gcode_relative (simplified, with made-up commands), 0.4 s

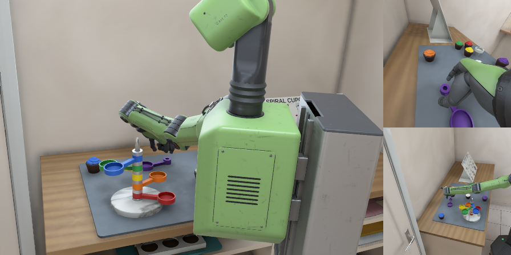R 325 -714 67, -2 -40 -92, -100 8 -2, 34, tips 15 13 124, 15 80 125, 6 44 74, -10 41 65. Base. Camera 82 682 671, 9 -94 -34, -99 -11 5

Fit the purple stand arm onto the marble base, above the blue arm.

G91 G1 X-15.7 Y-0.8 Z-10.0 A-1.3 B1.0 C-4.0 S33.7
